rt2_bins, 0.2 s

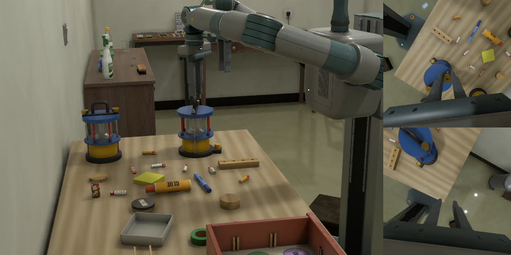R 383 -300 267, 0 0 -100, 16 -99 0, 35. L 578 -53 245, 0 0 -100, 81 58 0, 25. Base. Camera 1109 1728 688, -26 -92 -30, -96 28 -3

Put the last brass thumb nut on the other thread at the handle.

0 128 128 128 128 128 128 185 129 127 115 128 128 128 254 128 128 128
